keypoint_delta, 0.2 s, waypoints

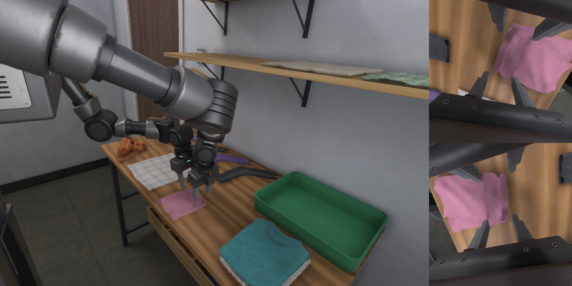R -21 533 707, -5 99 15, 75 -7 66, 49. L -79 532 786, 14 99 5, -74 14 -66, 51. Base. Camera 585, 2 41 91, 100 -5 0

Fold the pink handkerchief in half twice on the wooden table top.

R497492497506502498506501498 L488491494506502512505495512 B500500500
